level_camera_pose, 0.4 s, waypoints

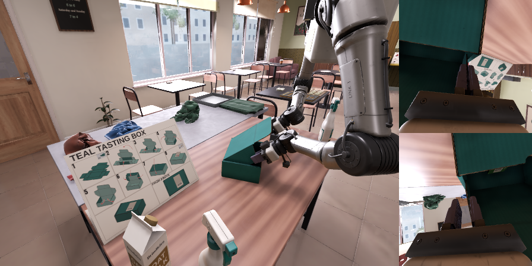R 348 456 921, -72 65 25, -32 1 -95, 20. L 243 482 706, -72 64 25, -33 0 -94, 2. Base. Camera 613, -1 44 90, 100 3 0
R587614480428565525468501405020 L561621427428564525467500406002 B500500500

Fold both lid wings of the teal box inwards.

R591609496436574521484514402000 L561621427428564526467500406000
